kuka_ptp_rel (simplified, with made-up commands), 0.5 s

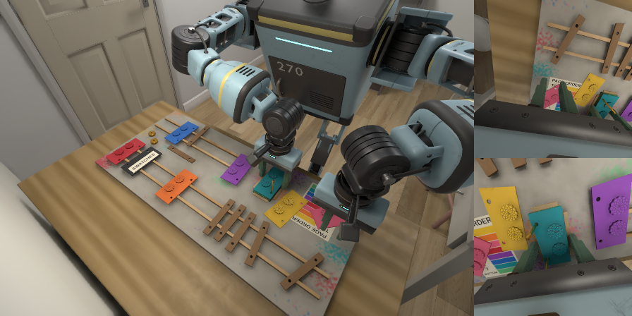R joints 120 -3 -103 87 -87 78 -91, 430 92 34, -1 -1 -100, 0 -100 1, 62. L joints 131 50 -106 100 97 -82 47, 526 284 101, 1 0 -100, -1 -100 0, 24. Torso joints 391. Base. Camera 833 277 561, -55 -43 -72, -60 80 -2

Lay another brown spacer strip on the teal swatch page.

R: PTP_REL {A1 3.85, A2 1.00, A3 3.76, A4 1.20, A5 3.49, A6 3.75, A7 -0.18}
L: PTP_REL {A1 0.46, A2 -4.48, A3 1.70, A4 -3.39, A5 1.61, A6 -1.76, A7 3.25}
L: GRIP(29.9)
